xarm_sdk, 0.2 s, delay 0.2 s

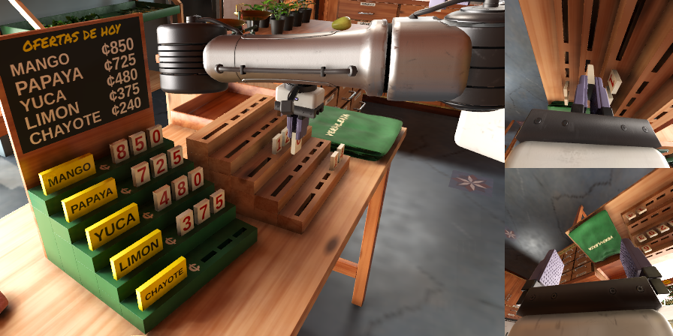R 359 -269 429, 0 0 -100, 0 100 0, 94. L 446 117 172, 1 0 -100, 94 35 1, 9. Camera -179 747 573, 68 -54 -49, -62 -78 1
right.set_servo_cartesian([359.1, -269.0, 428.6, 180.0, 0.0, -180.0])
right.set_gripper_position(850)
left.set_servo_cartesian([445.6, 117.3, 172.0, 179.6, 0.2, 110.6])
left.set_gripper_position(81)

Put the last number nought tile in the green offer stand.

right.set_servo_cartesian([359.0, -269.2, 428.5, 180.0, 0.0, -180.1])
left.set_servo_cartesian([413.3, 204.4, 157.5, 179.7, -0.1, 107.7])
left.set_gripper_position(0)
